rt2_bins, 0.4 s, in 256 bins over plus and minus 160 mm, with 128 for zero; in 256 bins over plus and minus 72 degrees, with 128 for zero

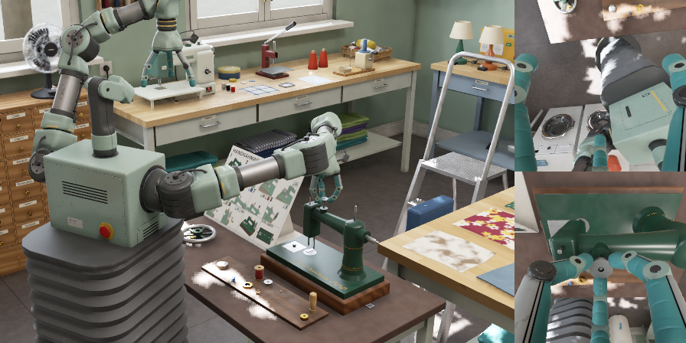R 581 -405 282, 0 0 -100, -81 -58 0, 22, tips 0 -18 147, 17 10 147, -17 10 147. L 374 26 664, 0 0 -100, 0 -100 0, 142, tips 0 82 147, 71 -41 147, -71 -41 147. Base. Camera -1290 -1135 1150, 83 43 -36, 46 -89 0

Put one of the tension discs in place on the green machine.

0 128 128 124 128 128 128 241 128 128 128 128 128 128 128 128 128 128 128 128 128 128 128 0 128 128 128 128 128 128 128 128 128 128 128 128
